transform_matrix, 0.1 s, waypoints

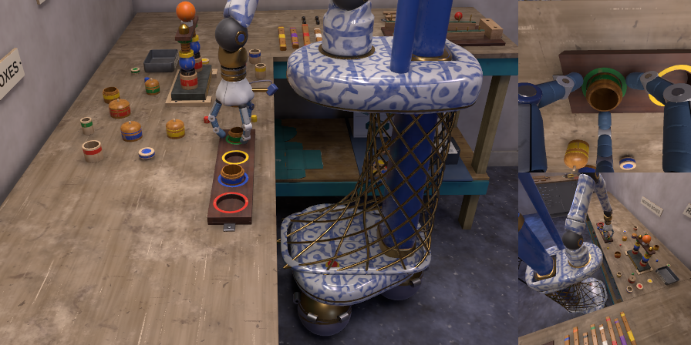R 362 296 878, 0 0 -100, 51 86 0, 57, tips 0 -37 146, 31 18 146, -32 18 146. Base. Camera 271 1449 1517, 3 -83 -55, -100 -2 -2
matrix: -0.863 0.506 -0.005 0.362 0.506 0.863 0.002 0.296 0.005 -0.001 -1.000 0.878; gripper: 0.057; thumb: 0.000 -0.037 0.146; index: 0.031 0.018 0.146; middle: -0.032 0.018 0.146
base: 0.000 0.000 0.000

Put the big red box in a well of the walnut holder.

matrix: -0.868 0.496 -0.001 0.362 0.496 0.868 0.000 0.291 0.001 0.000 -1.000 0.900; gripper: 0.071; thumb: 0.000 -0.043 0.146; index: 0.038 0.022 0.146; middle: -0.038 0.022 0.146
